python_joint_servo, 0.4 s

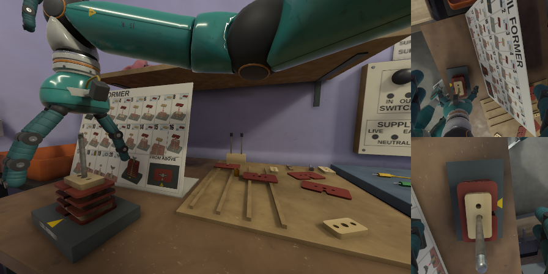R joints 121 5 -62 65 -96 100 115, 435 199 114, -3 2 -100, -86 51 3, 126, tips 0 -76 145, 12 73 147, -12 73 147. L joints 152 72 -89 67 -68 110 -10, 563 292 400, 14 -5 -99, 75 -64 14, 126, tips 0 75 145, 12 -74 147, -12 -74 147. Torso joints 357. Base. Head -3 6. Camera 183 -5 182, 99 -6 -10, -6 -100 0
right.servo_j([2.116, 0.089, -1.082, 1.135, -1.668, 1.750, 2.013])
right.gripper.move(0.126)
right.move_thumb(0.000, -0.076, 0.145)
right.move_index(0.012, 0.073, 0.147)
right.move_middle(-0.012, 0.073, 0.147)
left.servo_j([2.659, 1.261, -1.547, 1.168, -1.192, 1.911, -0.171])
left.gripper.move(0.126)
left.move_thumb(0.000, 0.075, 0.145)
left.move_index(0.012, -0.074, 0.147)
left.move_middle(-0.012, -0.074, 0.147)
torso.move(0.357)
base.move(0.000, 0.000, 0.000)
head.move(-0.060, 0.098)

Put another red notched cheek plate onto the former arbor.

right.servo_j([2.099, 0.179, -1.099, 1.298, -1.622, 1.751, 2.090])
right.gripper.move(0.105)
right.move_thumb(0.000, -0.062, 0.146)
right.move_index(0.012, 0.059, 0.147)
right.move_middle(-0.012, 0.059, 0.147)
left.servo_j([2.655, 1.262, -1.547, 1.173, -1.191, 1.907, -0.169])
torso.move(0.358)
head.move(-0.061, 0.100)
